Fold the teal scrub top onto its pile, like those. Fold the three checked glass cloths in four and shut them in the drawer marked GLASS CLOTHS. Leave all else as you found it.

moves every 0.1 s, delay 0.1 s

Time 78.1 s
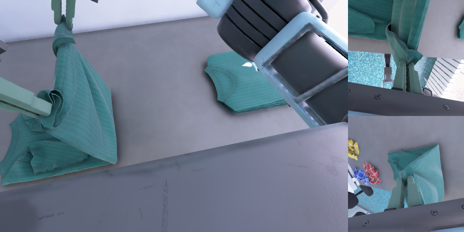C563 R442550339448585490583553517008e535534315 L452550283529596505594471519003e373536258 E488563

R503500501 L503500500 B500504500
R504500501 L504500501 B500504500
R505500501 L505500501 B500505500
R506500501 L506500501 B500506500
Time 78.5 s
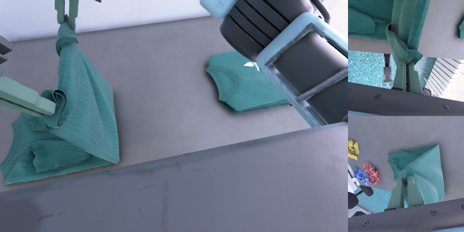C563 R444550340448585490583553516008e536534315 L454550283529596505594471519003e374536260 E488563

R506500501 L506500501 B500507500
R507500501 L507500501 B500507500
R508500501 L508500501 B500508500
R509500502 L509500502 B500509500
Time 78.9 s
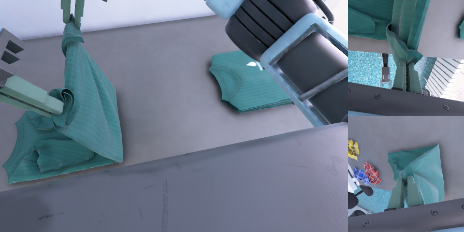C563 R447550340448585490583553517008e539535316 L457550284529596505594471519003e376535263 E488563

R509500502 L509500502 B501509499
R509500502 L509500502 B501510499
R510500502 L510500502 B500511500
R510500502 L511500502 B500512500
